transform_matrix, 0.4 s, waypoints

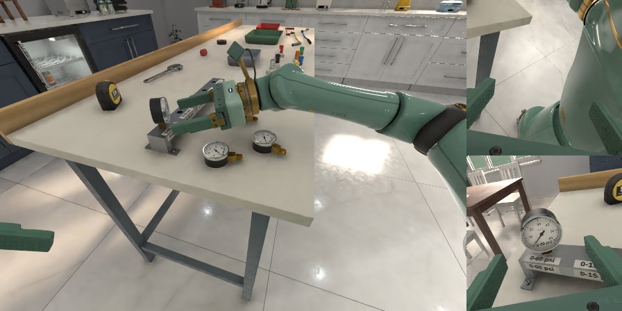R 625 -99 66, 34 92 -21, 94 -35 0, 90. L 386 112 77, -30 -84 -46, -95 21 24, 110. Camera 277 -38 253, 67 -34 -66, -45 -89 0
right matrix: 0.076 0.936 0.344 0.625 0.195 -0.352 0.915 -0.099 0.978 -0.002 -0.210 0.066; gripper: 0.090
left matrix: 0.099 -0.948 -0.302 0.386 -0.505 0.213 -0.837 0.112 0.858 0.236 -0.457 0.077; gripper: 0.110

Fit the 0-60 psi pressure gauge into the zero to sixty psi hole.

right matrix: 0.075 0.937 0.342 0.611 0.196 -0.350 0.916 -0.135 0.978 -0.002 -0.210 0.102
left matrix: 0.099 -0.948 -0.302 0.386 -0.505 0.213 -0.836 0.112 0.857 0.235 -0.458 0.077
